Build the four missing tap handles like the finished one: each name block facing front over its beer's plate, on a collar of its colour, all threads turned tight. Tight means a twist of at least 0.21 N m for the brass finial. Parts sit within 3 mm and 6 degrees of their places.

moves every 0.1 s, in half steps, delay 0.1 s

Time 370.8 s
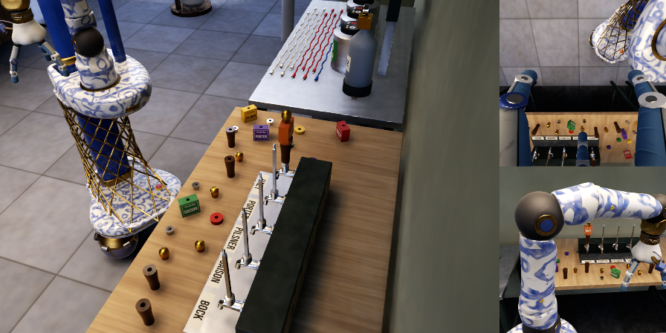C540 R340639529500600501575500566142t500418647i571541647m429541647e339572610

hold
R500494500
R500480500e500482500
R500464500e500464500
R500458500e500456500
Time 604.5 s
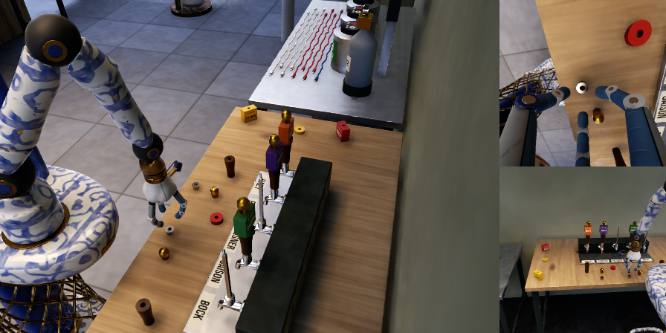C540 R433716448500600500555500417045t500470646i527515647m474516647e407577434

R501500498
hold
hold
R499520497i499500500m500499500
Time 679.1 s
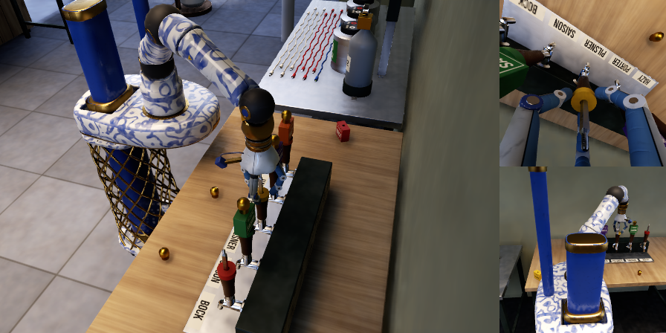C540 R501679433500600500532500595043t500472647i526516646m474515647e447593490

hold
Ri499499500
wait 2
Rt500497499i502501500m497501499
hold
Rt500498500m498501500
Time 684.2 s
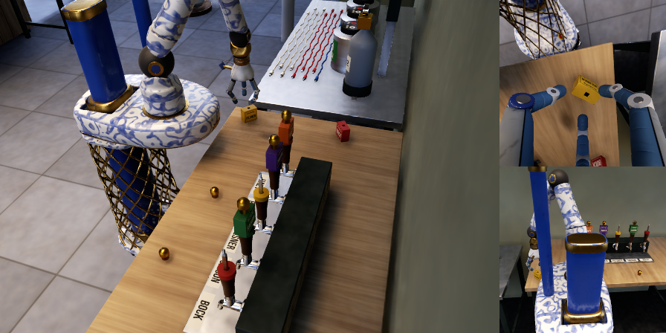C540 R486709593500600500587500550057t500463646i531518647m468518647e464574561

R510536489t500504500i495497499m505497499e533522509
R510548494t500502500i498499500m502499500
R504552495i498499500m503499500
R501542498t500505499i494496498m507496498
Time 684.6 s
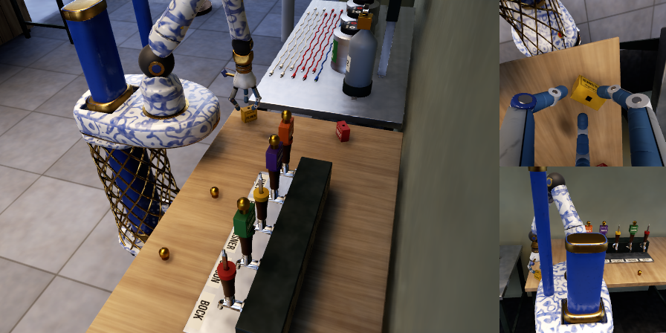C540 R487717591500600500587500550051t500466646i529517646m471517646e470578563

R501526498t500501500i498499500m502499500
R501512498i501501500m498501500
Rm496502501
hold
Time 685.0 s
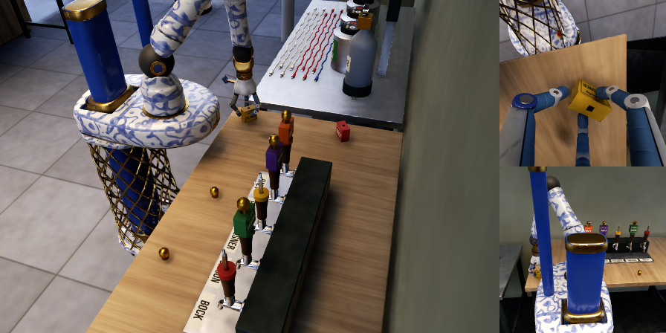C540 R488722591500600500587500550048t500467646i527516646m473516646e474583568

hold
Rt500502500i499499500m502499500
Rt500504500i497498500m504498500
hold
Rt500504500i497498500m504498500
Rt500504500i497498500m504498500
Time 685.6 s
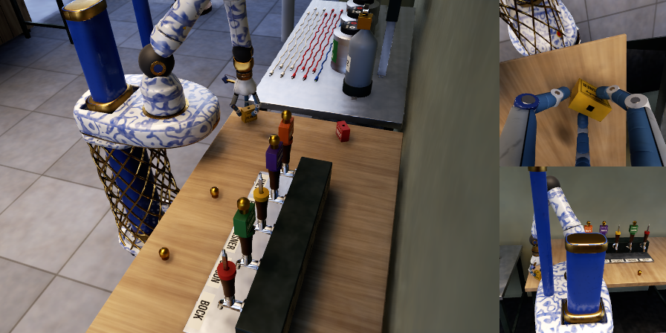C540 R488722591500600500587500550044t500470646i527515646m474515646e474582568

Rt500504500i497498500m504498500
Rt500504500i497498500m504498500
Rt500504500i497498500m504498500
Rt500504500i497498500m504498500
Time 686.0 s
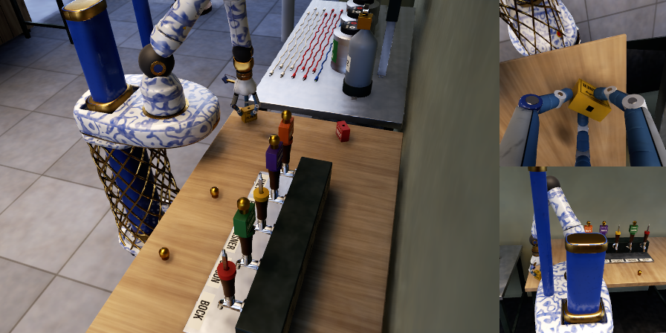C540 R488722591500600500587500550036t500474646i524514646m478513646e474582568

Rt500501500i499500500m501499500
Rt500503499i494497498m505497498
Rt500506497i490495496m509494495
R498496499t500507497i489494495m511494495
R498478499
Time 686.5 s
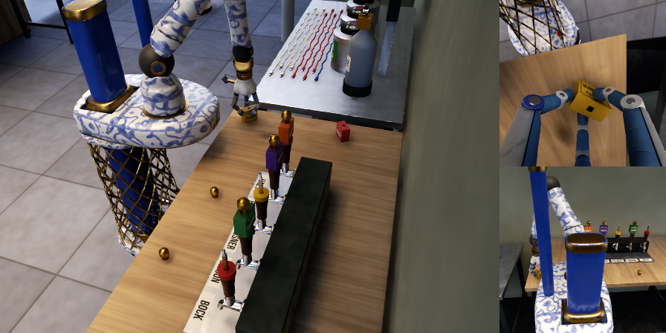C540 R488722591500600500587500550032t500477646i522513646m480511646e474582568

R501458494m510496496
R508444468500496500500
R516438441500492500500
R521438426500490500500
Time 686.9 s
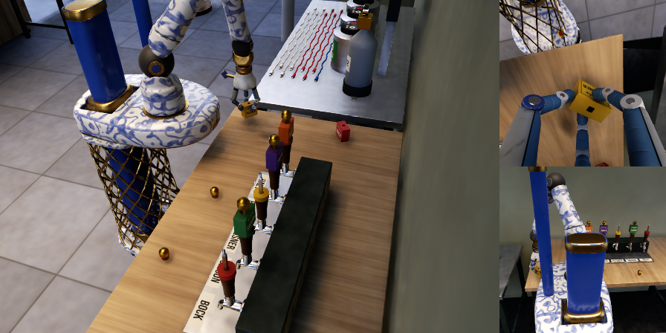C540 R488714588500600500586500551031t500477646i522512646m480511646e469577560

R520442419499490502500
R519444416499490502500
R519446416500488500500
R518446415500488500500
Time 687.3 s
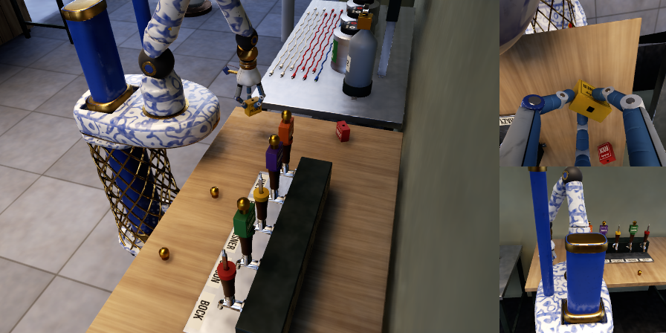C540 R493701571500600500582500558031t500477646i522512646m480511646e457570544

R516444415499488502500
R513444416498488499500
R510444414498488499500
R508444413497488501500i490496496m511497496
